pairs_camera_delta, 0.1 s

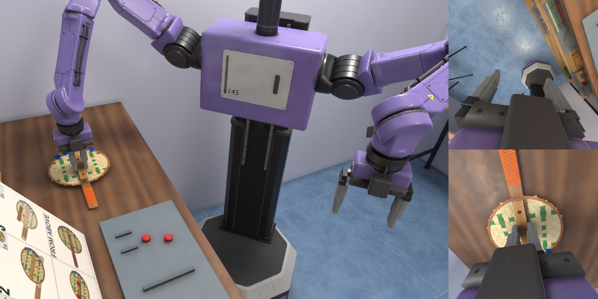R -430 44 1060, -6 81 58, -88 24 -42, 19. L 274 122 699, -6 81 58, -95 -23 22, 94. Base. Camera 712, 6 -81 -58

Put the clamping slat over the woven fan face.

R: position x=-1 y=+5 z=+5 grip=-19 | L: position x=+0 y=+0 z=+0 | base forward=+0 left=+0 turn_left=+0.0
